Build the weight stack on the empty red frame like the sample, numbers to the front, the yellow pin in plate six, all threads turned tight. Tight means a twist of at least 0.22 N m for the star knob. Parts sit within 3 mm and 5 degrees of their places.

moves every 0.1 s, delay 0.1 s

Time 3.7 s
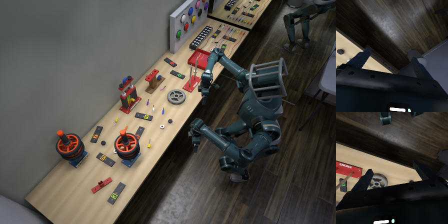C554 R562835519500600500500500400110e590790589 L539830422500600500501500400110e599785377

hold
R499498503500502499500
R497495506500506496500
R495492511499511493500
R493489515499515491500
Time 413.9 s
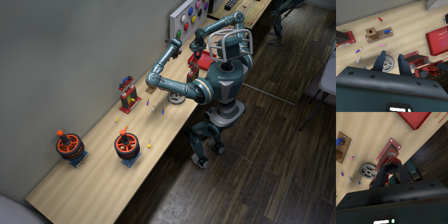C554 R556813607500600499599500513033e626743633 L503796583483592534589499545035e474767504

R499499500500551499500
R499499500500551499500
R499499500500544499500
R499499500500533499500
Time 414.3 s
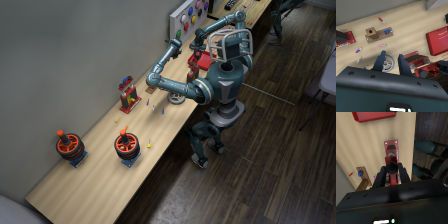C554 R556813607500600499582499442033e626738629 L503795583483592534589499545035e474767504

R499499499500525500500
R499499499500521500500
R499499499500514500500e499493494
hold
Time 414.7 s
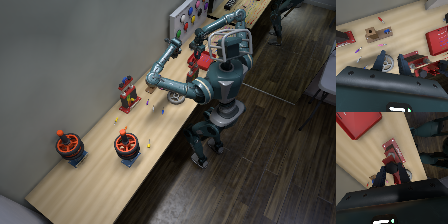C554 R556813607500600499560499420033e626735626 L503795583483592534589499545035e474767504

hold
R499499499500506500492
R499499499500510500500
R499499499500507500500
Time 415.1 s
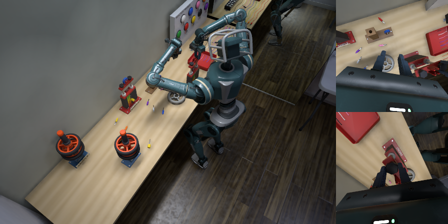C554 R556813607500600499553499415033e626734625 L503796583483592534589499545035e474767504

R499499499500503500504
hold
hold
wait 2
R499499499500503500490
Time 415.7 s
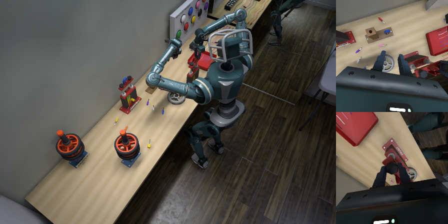C554 R556813607500600499551499414033e626734625 L503796583483592534589499545035e474767504

R499499499500506500500
hold
hold
hold
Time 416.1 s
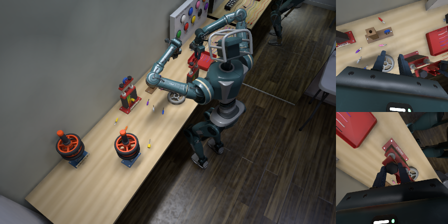C554 R556813607500600499547499412033e625733624 L503796583483592534589499545035e474767504

hold
R499499499500501500510
R499498499500501500512
R500499500500500500500
R501499500 L500501501500499500500
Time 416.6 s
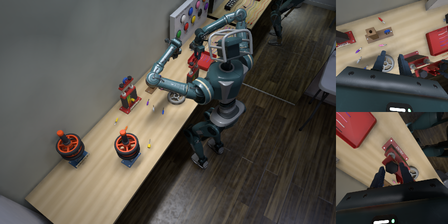C554 R556813607500600499546499411045e625733624 L503796583483592534589499545035e474767504

R501491500 L498505503499496500500
R500482500 L495510505499492499500
R500476500500498500500 L492516507498486498500
R501474500500495499500 L489521509497481498500
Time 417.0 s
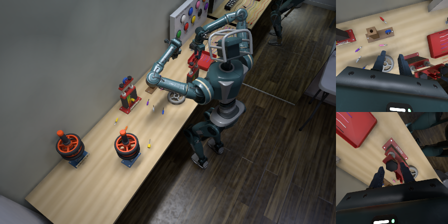C554 R556807607500600499547499412045e628732623 L501799585481593532585499553035e474768507

R502478501501487498500 L488524511497477498500
R504481502502479498500 L488526511497474497500
R506483503503473498500 L488526511497472496500
R509484505503471497500 L489525511497472496500
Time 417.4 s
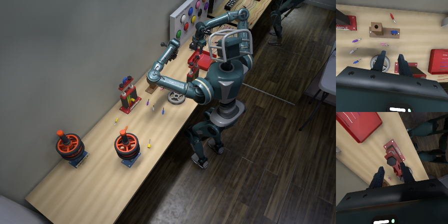C554 R557799608502600501562499422045e629731623 L497808589477595521564499577035e475770512

R511487506503471497500 L489524510498473496500e504506516
R512489506503471498500 L490523510499473496500
R513491506503471498500 L491523510499473495500
R513493507504471499500e514504504 L491523510499473495500
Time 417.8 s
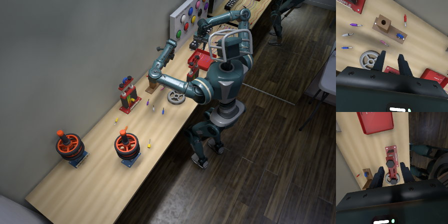C554 R562792610504600508592499461045e634734626 L491820594478597506522499598035e477775522

R513495508504471499500e517505504 L490523511500473495500
R514495507504471499503 L491522511501474496500
R514496507504471500500 L491523511501473496500
R513497507503471500500 L491523512502473495500
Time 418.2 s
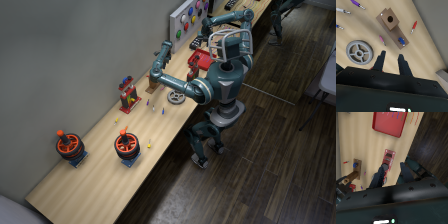C554 R568789614500599514600500505048e642737628 L487831598485599498480499598035e479781527

R513498507503471501500 L491524513502473495500
R513499507503471501500 L491524513502473496500
R515498507503470501500e525516505 L490525514503473496500e505512509
R515498506503471502503e526517504 L490525514504474497500e505511508
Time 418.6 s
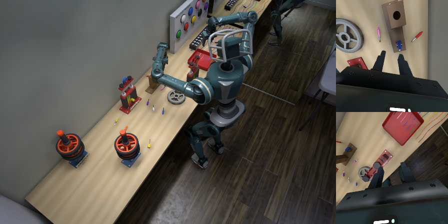C554 R573788617492598517590500543048e649743631 L483840603492600496446500584035e480786531

R515498506503471502500e526520504 L490524513503477497500
R515499507503471502500e525522503 L491521512503481498500
R514499506502474502500e523521502 L493515509503487499500
R513498505501478502500 L496510506502491499500
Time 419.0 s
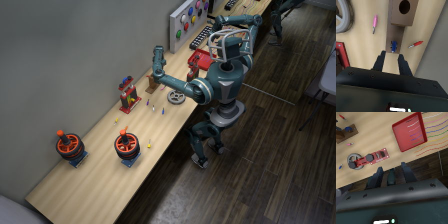C554 R581788620480597515559500581051e663754633 L478852609498600499418499558035e483792535

R512498504501485501500 L498505503
R509498503500491501500 L499502501500499500500
R505499501500495500500
hold
